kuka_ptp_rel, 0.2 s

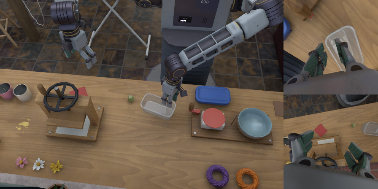R joints -15 127 24 88 -54 95 -142, 525 -471 1149, 0 0 -100, 43 90 0, 100. L joints 123 2 -123 86 -54 63 -52, 548 -93 923, 7 -3 -100, 88 -47 8, 35. Torso joints 245. Camera 1151 -115 1913, -53 -10 -84, -13 99 -3

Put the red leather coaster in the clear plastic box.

R: PTP_REL {A1 0.85, A2 0.16, A3 -2.88, A4 -3.15, A5 0.12, A6 0.64, A7 8.83}
R: GRIP(97.5)
L: PTP_REL {A1 2.86, A2 2.69, A3 1.34, A4 1.89, A5 0.98, A6 2.42, A7 0.88}
L: GRIP(38.3)
